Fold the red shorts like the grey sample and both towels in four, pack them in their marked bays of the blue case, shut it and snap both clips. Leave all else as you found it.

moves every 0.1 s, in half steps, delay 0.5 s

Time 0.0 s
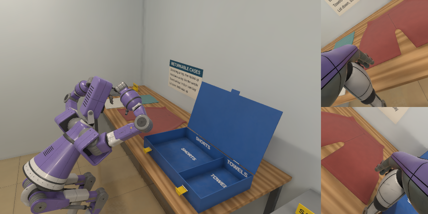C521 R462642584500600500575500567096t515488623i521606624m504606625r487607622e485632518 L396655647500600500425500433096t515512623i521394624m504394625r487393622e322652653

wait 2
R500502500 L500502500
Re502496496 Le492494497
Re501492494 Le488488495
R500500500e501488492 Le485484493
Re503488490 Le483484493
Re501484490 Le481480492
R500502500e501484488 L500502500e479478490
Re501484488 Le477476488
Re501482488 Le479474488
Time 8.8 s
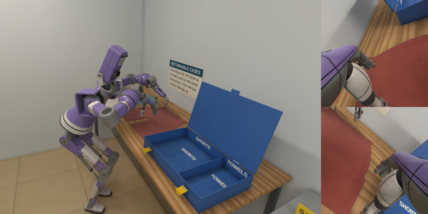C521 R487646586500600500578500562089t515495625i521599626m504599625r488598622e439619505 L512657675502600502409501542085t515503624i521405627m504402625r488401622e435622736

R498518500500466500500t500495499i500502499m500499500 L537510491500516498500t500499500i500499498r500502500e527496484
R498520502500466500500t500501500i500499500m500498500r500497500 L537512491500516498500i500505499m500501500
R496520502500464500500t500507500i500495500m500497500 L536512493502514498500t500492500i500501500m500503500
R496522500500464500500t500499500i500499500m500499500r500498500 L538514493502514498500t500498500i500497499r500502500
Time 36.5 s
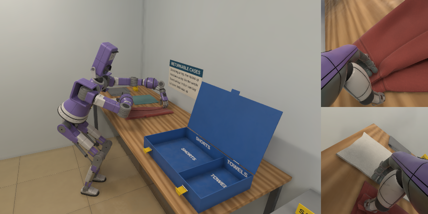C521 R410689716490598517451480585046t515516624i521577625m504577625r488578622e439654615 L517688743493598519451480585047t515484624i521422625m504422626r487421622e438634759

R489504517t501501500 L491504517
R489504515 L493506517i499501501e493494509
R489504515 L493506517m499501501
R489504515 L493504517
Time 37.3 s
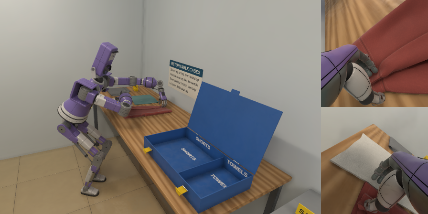C521 R406689722490598517451480585047t515516624i521577625m504577625r488578622e439654622 L513689749493598519451480585047t515484624i521422626m504423625r487421622e435633763

R498504502500500502500t503503500
Lm501499500
R500506500
Rt503504501
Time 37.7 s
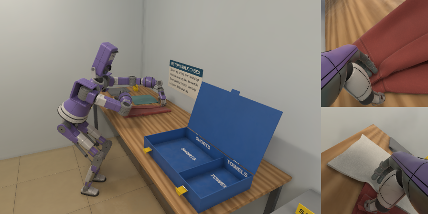C521 R404689725490598517451480585047t514515624i521577625m504577625r488578622e438655625 L512689752493598518451481585046t515484624i521423626m503423626r487421622e434633765

R503504494 L504506498
R505504490 L505506492
R507506485t503502500 L507504487i500499500
R509506485 L509504485i500498501
R509504485t503497500 L511504485i500497501m500497501
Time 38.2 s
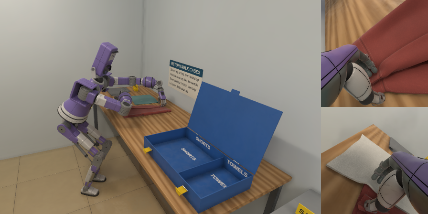C521 R404689725490598517451480585047t514515624i521577625m504577625r488578622e438655626 L512689752493598518451481585046t515484624i521423625m504423625r487421622e434633765

R509504485t503495500 L511504485i500496501
R509504483t502493500 L509504483i500495501m499496501
R509504483t501492500 L509504483
R511504483t501492501 L511504483i500494500m499496501
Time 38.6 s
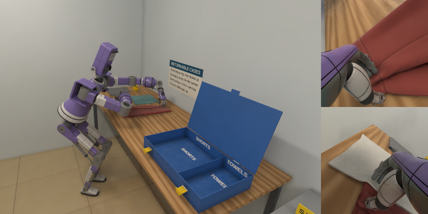C521 R405689724490598517451480585042t515521625i521577625m504577625r488578622e438655624 L512689751493598519451480585045t515484624i521425625m504424625r487421622e434633764

R511504485t501492501 L511506483i500494500m500496501
R511504485t501492501 L511506483i500493500
R511504483t501492501 L509504483
R511504483t501492501 L509504485
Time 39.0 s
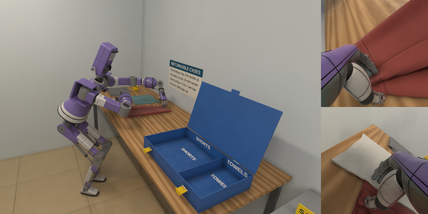C521 R407689721490598517451480585041t516521624i521577625m504577625r488578622e439655621 L514689748493598519451480585045t515484624i521425625m504424625r487421622e436633762

R509504483t500492501e502494482 L511506485i500494500
R509506483 L511506483m500496501
R511506483t500493500 L511504483
R511506483 L509504483
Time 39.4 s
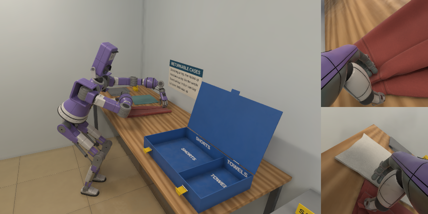C521 R408689718490598517451480585044t516518624i521577625m504577625r488578622e439655618 L516689745493598519451480585046t515484624i521424625m504423625r487421622e438633760

R511506483 L509506483
R511506483 L511504483
R511506485 L511504483i500497501
R511506485t501495500 L511506483
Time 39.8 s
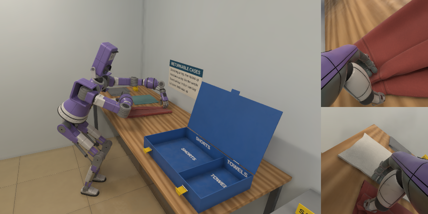C521 R410689715490598517451480585047t515516625i521577625m504577625r488578622e439654615 L517689742493598519451480585047t515484624i521422625m504423625r487421622e439633758

R509506483 L509504483i501498501
R509506483 L509504483m499496501
R511506483 L509506485
R511506483 L511506485i500498500
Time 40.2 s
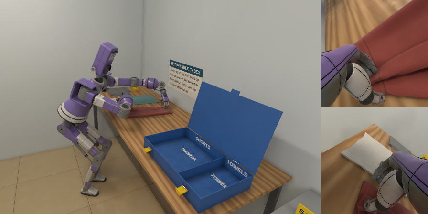C521 R412689712490598517451480585048t515515624i521577625m504577625r488578622e439654611 L519689739493598519451480585047t515484624i521421625m504422625r487421622e441634756

R511504483 L511506483
R511504483t501495501 L509506483m500496500
R509506485 L509504485
R505506490
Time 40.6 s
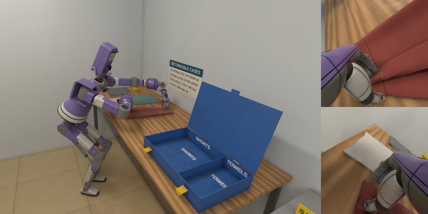C521 R413689709490598517451480585047t515515624i521577625m504577625r488578622e439654608 L520689736493598519451480585047t515484624i521422626m504422625r487421622e442633753

hold
Lm500497501
Rt500494500
hold
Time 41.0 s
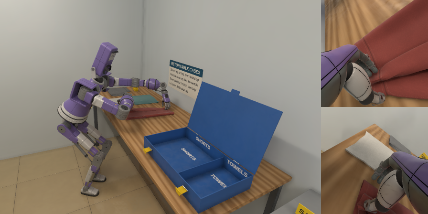C521 R415689706490598517451480585047t515515624i521577625m504577625r488578622e438654605 L522689734493598519451480585046t515484624i521423626m504423625r487421622e444633751

R500506502
R497506508 Lm500498501
R495506512t501494500 L502506498i499496500
R493506513
R493506513t500499500
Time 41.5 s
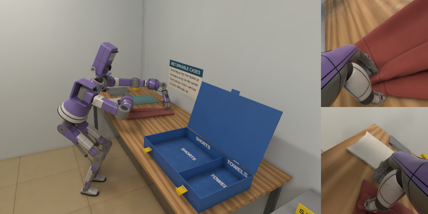C521 R416689705490598517451480585046t515516625i521577625m504577625r488578622e438654604 L523689733493598519451480585047t515484624i521422626m504421625r487421622e445633750

R493506513t500502500 Lm501497501
R493506515t501504500 Li500498499
R493506515t501505501 Li500499499
R493506513t501506501 Li500499500
